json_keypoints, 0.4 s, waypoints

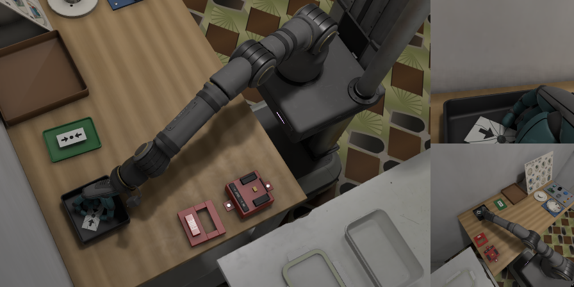R 751 173 6, 39 42 -82, 74 -67 1, 18, tips 13 18 91, 14 59 92, 5 38 52. Base. Camera 794 589 1232, -29 -34 -90, -87 48 10
{"arm": {"points": [703.6, 123.0, 104.9, 736.4, 185.7, 6.1, 764.7, 159.9, 6.6], "thumb": [13.2, 17.7, 91.0], "index": [14.0, 59.2, 92.3], "middle": [5.2, 38.0, 52.3]}, "base": [0.0, 0.0, 0.000]}

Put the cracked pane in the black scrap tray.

{"arm": {"points": [703.8, 123.1, 102.5, 734.9, 187.3, 3.6, 766.6, 158.4, 4.2], "thumb": [13.2, 14.2, 90.9], "index": [13.9, 62.7, 92.3], "middle": [5.2, 37.9, 52.8]}, "base": [0.0, -0.1, 0.000]}
